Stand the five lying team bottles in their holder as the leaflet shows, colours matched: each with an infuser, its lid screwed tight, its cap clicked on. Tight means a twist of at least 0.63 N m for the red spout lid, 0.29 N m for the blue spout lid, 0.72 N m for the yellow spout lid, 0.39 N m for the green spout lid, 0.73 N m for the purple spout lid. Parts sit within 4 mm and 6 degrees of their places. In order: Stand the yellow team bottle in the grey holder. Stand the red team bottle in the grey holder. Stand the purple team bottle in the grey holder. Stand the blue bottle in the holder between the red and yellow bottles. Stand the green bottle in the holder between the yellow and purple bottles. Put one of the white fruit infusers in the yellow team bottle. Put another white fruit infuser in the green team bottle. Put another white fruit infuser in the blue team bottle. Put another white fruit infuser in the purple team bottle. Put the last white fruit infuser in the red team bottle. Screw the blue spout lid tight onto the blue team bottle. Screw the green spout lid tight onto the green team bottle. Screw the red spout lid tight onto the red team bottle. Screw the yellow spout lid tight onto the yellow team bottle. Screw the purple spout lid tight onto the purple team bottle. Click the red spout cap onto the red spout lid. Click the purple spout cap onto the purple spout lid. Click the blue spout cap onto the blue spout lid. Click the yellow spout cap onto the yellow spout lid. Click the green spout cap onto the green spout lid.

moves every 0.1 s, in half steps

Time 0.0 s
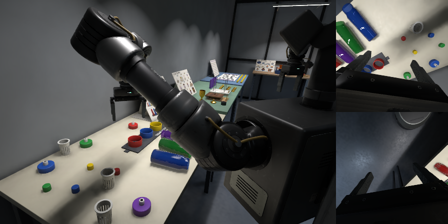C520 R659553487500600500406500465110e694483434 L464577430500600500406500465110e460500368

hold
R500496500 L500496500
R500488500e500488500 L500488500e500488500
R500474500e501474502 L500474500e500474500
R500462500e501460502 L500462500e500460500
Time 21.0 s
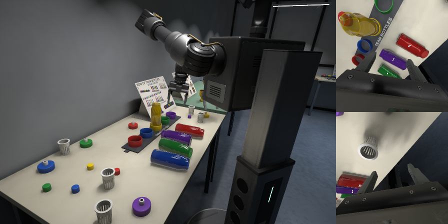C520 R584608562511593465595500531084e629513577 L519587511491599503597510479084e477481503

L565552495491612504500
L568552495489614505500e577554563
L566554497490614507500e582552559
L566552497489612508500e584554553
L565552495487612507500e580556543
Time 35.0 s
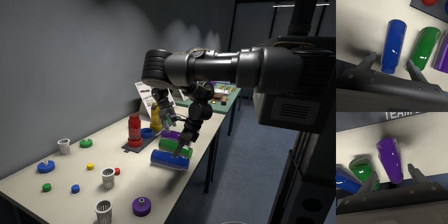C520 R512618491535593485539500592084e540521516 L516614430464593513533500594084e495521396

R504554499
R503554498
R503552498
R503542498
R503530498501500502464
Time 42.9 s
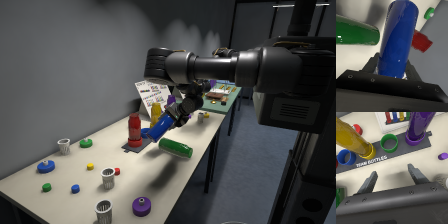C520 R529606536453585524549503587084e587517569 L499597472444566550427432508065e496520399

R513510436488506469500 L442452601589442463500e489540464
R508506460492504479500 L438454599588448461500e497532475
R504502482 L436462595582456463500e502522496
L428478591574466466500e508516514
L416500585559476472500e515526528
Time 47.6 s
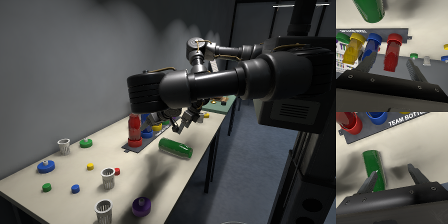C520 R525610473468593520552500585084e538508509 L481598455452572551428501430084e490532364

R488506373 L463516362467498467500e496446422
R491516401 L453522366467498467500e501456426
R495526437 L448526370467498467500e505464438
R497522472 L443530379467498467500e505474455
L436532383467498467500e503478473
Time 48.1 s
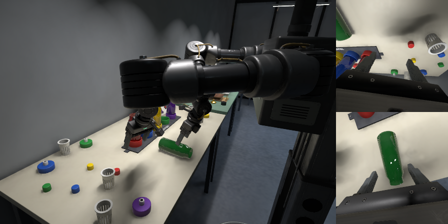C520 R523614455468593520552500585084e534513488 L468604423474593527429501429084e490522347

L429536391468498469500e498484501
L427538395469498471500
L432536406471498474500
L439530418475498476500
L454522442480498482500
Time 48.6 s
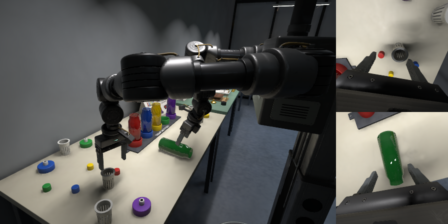C520 R523614455468593519552500585084e534513488 L451613400497600504430501428084e489521352

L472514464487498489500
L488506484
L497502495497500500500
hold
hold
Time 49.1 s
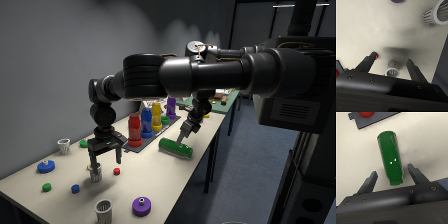C520 R523614455468593519552500585084e534513488 L449614396500600500431500428084e489522358

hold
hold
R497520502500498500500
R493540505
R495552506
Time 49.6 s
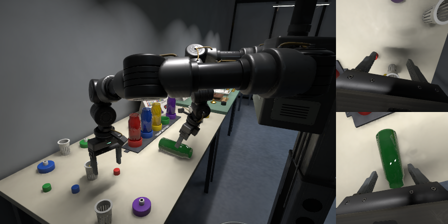C520 R522619456468593519551500586084e535516488 L449614396500600500431500428084e489522358

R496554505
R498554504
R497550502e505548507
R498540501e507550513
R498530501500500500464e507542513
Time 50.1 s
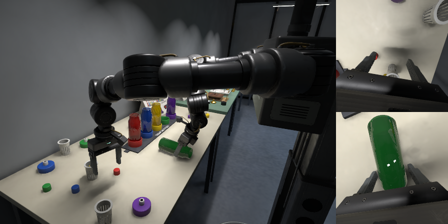C520 R521631456468593519551500586084e536528490 L449614397500600500431500428084e489522357

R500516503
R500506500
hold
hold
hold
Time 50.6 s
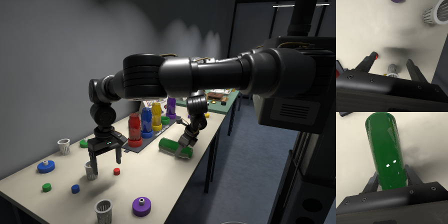C520 R521633456468593519551500586065e536531490 L449614397500600500431500428084e489522357

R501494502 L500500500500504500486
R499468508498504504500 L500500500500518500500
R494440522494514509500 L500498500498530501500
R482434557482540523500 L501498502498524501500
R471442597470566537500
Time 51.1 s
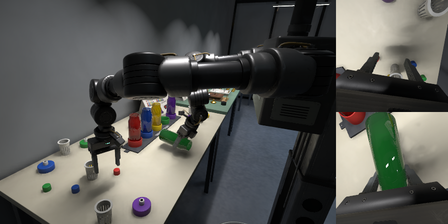C520 R519622464462590518565513575065e536525497 L449614396500600499421500439070e489521358

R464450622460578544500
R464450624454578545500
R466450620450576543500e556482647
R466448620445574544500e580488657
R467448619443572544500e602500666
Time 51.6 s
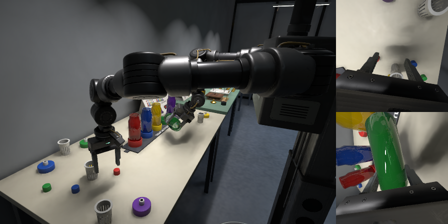C520 R510610494440579515580560506065e548520532 L448614397500600499421499439070e489521358

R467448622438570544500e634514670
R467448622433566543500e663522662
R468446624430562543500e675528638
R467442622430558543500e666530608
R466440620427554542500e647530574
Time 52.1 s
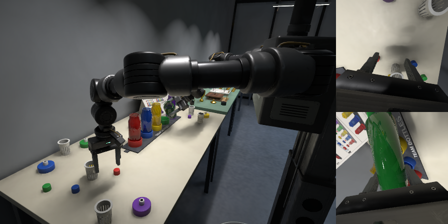C520 R503597525422562513538562432065e585525567 L449614397500600499421499439070e489521358

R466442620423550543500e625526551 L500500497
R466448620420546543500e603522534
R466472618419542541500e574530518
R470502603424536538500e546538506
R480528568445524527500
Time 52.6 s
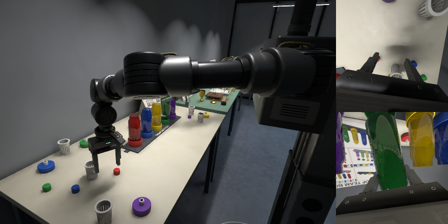C520 R495590553409541511491508401065e608531575 L449614397500600499421499439070e489521358

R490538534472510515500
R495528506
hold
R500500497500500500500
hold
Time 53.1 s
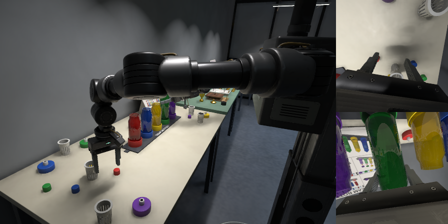C520 R495595555408537510489500401065e608537574 L449614397500600499421499439070e489521358

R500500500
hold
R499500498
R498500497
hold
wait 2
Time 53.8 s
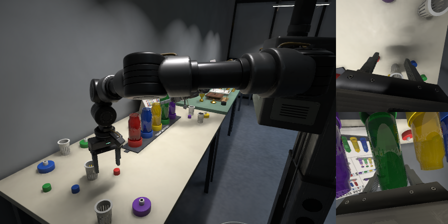C520 R494595555408538510489500401065e608537574 L449614397500600499421499439070e489521358

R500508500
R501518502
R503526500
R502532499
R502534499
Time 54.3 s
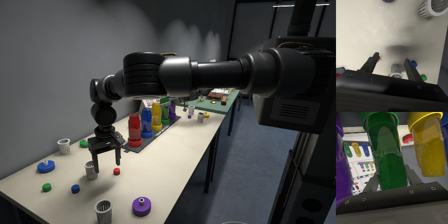C520 R494601555408537510489500401065e607540573 L449614397500600499421499439070e489521358

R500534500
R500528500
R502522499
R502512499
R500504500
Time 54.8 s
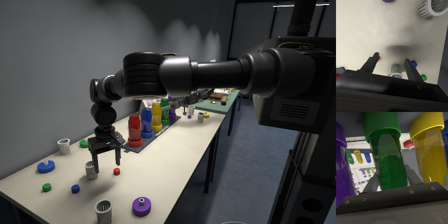C520 R494606555408537510489500401065e606544571 L449614397500600499421499439070e489521358

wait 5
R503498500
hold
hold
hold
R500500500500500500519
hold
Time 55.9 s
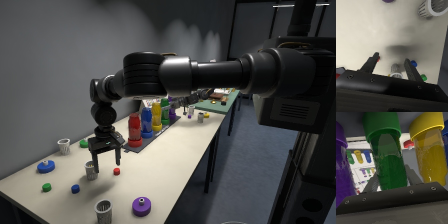C520 R494606555408538510489500401065e606544571 L449614397500600499421499439070e489521358

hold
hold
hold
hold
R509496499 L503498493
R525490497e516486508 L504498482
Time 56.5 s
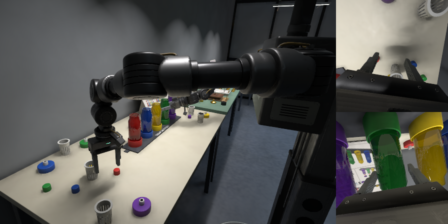C520 R495606555408538510489500401084e606544571 L449614396500600499421499439070e489521357

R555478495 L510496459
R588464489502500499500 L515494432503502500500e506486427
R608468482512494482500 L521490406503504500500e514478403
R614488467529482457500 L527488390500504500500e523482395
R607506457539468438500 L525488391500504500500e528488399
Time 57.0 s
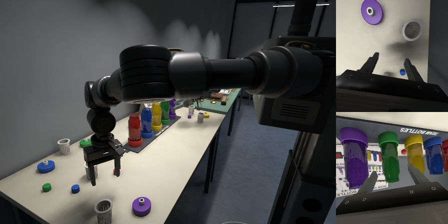C520 R519601550415553509498513401084e622533577 L453612376499600500419499441070e491517339

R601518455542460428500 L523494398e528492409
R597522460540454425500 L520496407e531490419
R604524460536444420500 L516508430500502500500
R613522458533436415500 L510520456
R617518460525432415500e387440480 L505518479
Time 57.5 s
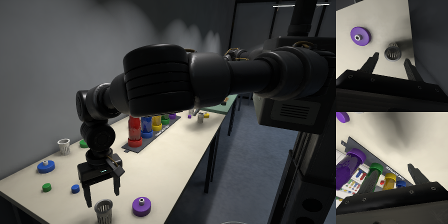C520 R545606538462592502556525421084e614518578 L457614358499600500418499442070e498517321

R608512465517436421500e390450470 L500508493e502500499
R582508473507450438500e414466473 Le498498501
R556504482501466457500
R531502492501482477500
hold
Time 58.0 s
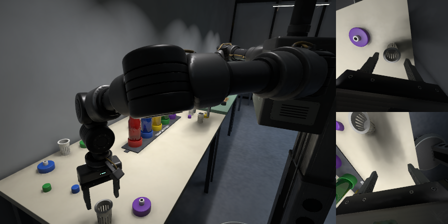C520 R560608533499600500583501445084e597510573 L457614357499600500418499442070e498517321

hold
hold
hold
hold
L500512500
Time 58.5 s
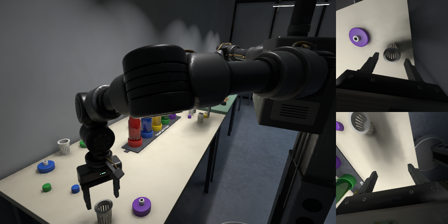C520 R560608533500600500583500445084e596510573 L457614357499600500418499442070e498517321

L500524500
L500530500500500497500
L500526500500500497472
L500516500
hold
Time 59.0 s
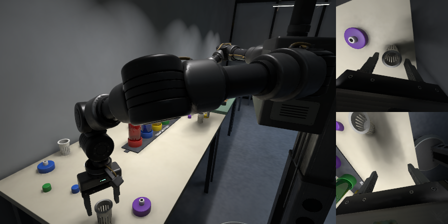C520 R560608533500600500583500445084e596510573 L457620357501600500418501442063e497520323

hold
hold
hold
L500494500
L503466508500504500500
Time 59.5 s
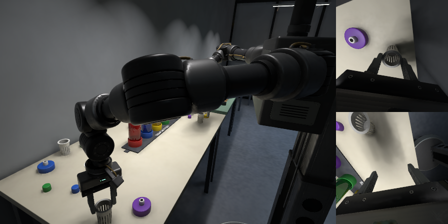C520 R560608533500600500583500445084e596510573 L457619358501600500418501442051e497520323

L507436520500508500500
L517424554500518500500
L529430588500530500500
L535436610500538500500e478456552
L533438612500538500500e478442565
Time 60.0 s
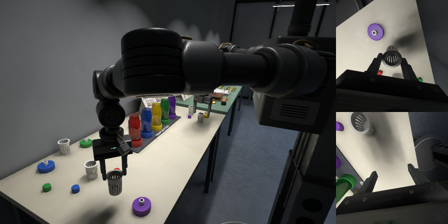C520 R560608533500600500583500445084e596510573 L463602376500600500408500462051e495511327

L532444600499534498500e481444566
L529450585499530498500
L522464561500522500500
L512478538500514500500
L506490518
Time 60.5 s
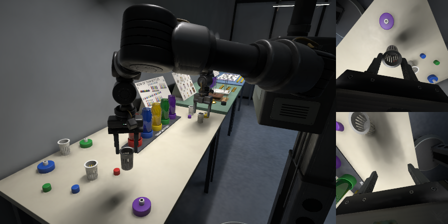C520 R560608533500600500583500445084e596510573 L469593392500600500402500481051e492502340

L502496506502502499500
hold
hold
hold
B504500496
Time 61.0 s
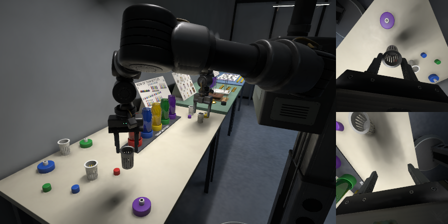C520 R560608533499600500583501445084e596510573 L469592392500600500402500481051e492502340

B514500483
B528499466
L493504507 B541498451
R494506509 L491504511 B549498443
R497506507499502498500 B553497439
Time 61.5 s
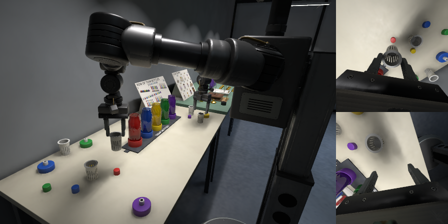C520 R561608550500600500573500432084e603510582 L448593427501600500400501498051e467502367

R503500500 L501498502 B553497436
B548497443
B537498457
B525499472
B511500489
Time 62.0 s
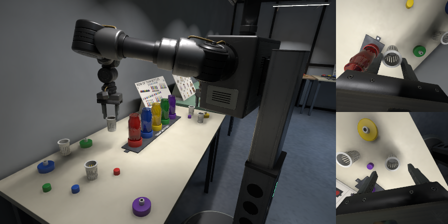C520 R566608569500600500560500420084e614510593 L434593466501600499401501515051e440502408

R501494492501498502500 L503496488
hold
hold
hold
hold
